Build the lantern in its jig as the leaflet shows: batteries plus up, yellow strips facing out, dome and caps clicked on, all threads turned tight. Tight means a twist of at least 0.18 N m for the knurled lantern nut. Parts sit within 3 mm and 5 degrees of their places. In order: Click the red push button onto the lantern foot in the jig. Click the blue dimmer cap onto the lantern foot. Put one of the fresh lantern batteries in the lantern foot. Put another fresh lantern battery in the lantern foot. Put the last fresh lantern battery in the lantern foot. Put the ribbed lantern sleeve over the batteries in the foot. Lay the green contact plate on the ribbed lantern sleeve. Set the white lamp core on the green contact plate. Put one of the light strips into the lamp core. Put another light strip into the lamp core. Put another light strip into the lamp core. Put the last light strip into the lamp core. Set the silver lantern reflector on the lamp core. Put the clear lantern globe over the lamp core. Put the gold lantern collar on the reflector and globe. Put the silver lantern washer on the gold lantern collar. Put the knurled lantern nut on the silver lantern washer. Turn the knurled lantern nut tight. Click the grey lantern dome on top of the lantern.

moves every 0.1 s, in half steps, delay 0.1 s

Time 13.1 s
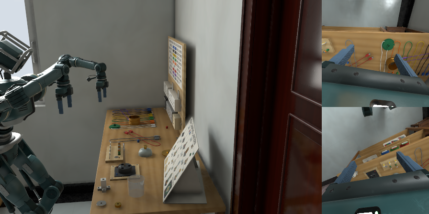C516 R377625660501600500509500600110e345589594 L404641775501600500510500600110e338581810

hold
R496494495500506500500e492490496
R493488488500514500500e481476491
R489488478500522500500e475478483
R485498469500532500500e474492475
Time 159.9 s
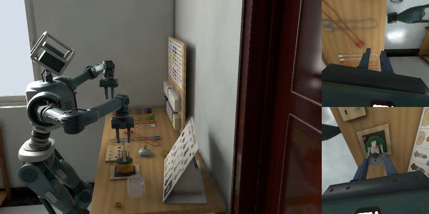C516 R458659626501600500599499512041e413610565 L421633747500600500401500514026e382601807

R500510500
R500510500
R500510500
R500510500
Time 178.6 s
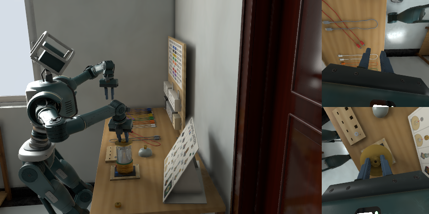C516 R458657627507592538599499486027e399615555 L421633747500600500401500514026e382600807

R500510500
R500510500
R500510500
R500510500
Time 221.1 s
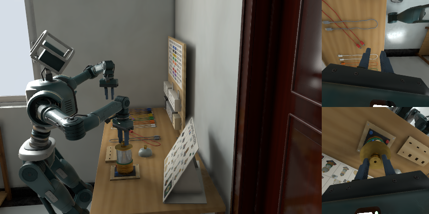C516 R458660626500600500428500569036e414616565 L421633747500600500401500514026e382600807

R500500500500502500500
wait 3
R500500500500500500495
hold
hold
R500500500500546500500e499494498
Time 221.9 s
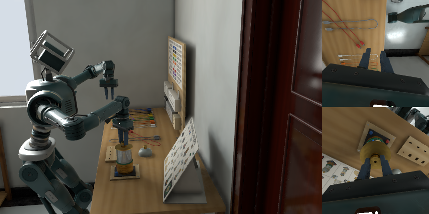C516 R458660626500600500428500569027e414616565 L421633747500600500401500514026e382600807

R500500500500592500500
R500500500500610500500
R500500500498610501500
R500500500498610501500
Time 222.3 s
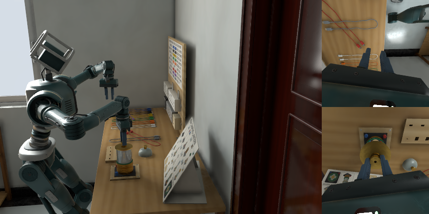C516 R458660626500600501495499600027e414616565 L421633747500600500401500514026e382600807

R500500500499612498500e500494500
R500500500499612498500
R500500500500610500500
R500500500500610500500
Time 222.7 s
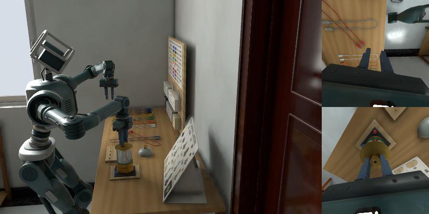C516 R458660627501600500571499571027e414615565 L421633747500600500401500514026e382600807

R499500498500610500500
R499500498500610500500
R499500498498612501500e503492500
R500500500498612501500
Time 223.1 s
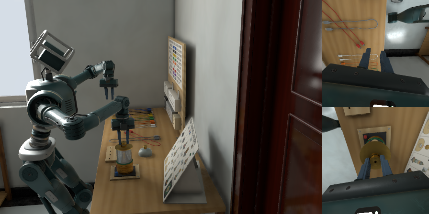C516 R458660627501600501600499505027e414615565 L421633747500600500401500514026e382600807

R499500498500610500500
R499500498500610500500
R499500498500612500500
R500502500498612501500
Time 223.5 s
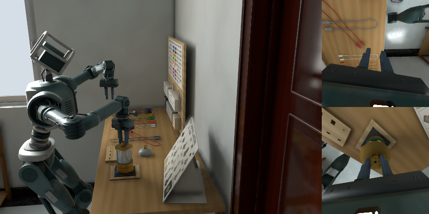C516 R458660626501600501571500429027e413615565 L421633747500600500401500514026e382600807

R500502500498610501500
R499500498500610500500e501492502
R499500498499610498500
R499500498497612500500
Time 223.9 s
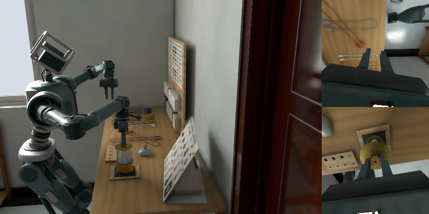C516 R458660626500600501495501400027e413615565 L421633747500600500401500514026e382600807

R499500498498612501500
R500502500500610500500
R500502500500606500500
R500500500500580500500
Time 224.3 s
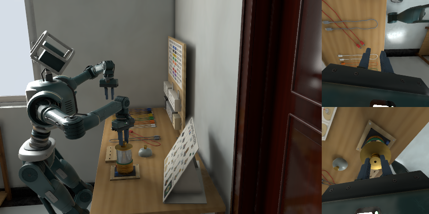C516 R458660626501600500417501444027e413615565 L421633747500600500401500514026e382600807

R500500500500552500500
R500500500500540500500
R500500500500536500500
R500500500500536500500
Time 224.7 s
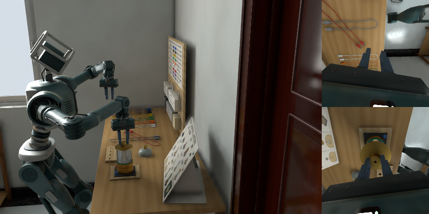C516 R458660626501600500403501475027e413615565 L421633747500600500401500514026e382600807

R500500500500542500500e502490499
R500502500500568500500
R500502500500586500510
R500502500500560500509
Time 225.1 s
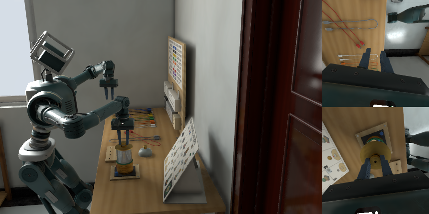C516 R458660626501600500401501515027e413614565 L421633747500600500401500514026e382600807

R500500500500522500500
R500500500500504500500
R500500500500492500500
R500500500500454500500
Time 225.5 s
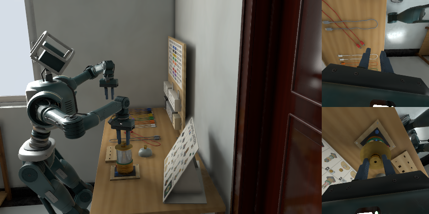C516 R458660626501600500405501532036e413615565 L421633747500600500401500514026e382600807

R500500500500412500500
R500500500500392500500
R500500500500390500500
R500500500500390500500
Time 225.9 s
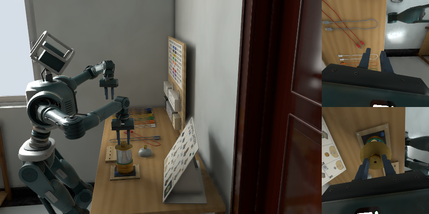C516 R458660626501600500405501469036e414615565 L421633747500600500401500514026e382600807

R500500500500390500500e499496498
R500500500500390500500
R500500500500388500500
R500500500500388500500
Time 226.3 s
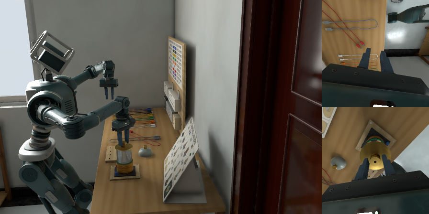C516 R458660626501600500459500409036e414615565 L421633747500600500401500514026e382600807

R500500500500390500500
R500500500500390500500
R500500500500390500500e499496498
R500500500501390502500
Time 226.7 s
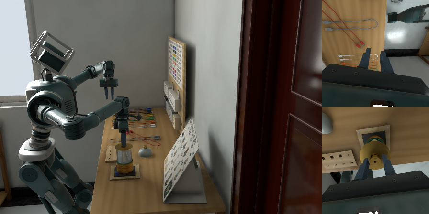C516 R458660626501600500550500413036e414615565 L421633747500600500401500514026e382600807

R500498500501390502500
R500500500500388500500
R500500500500388500500
R500500500500390500500e499496498
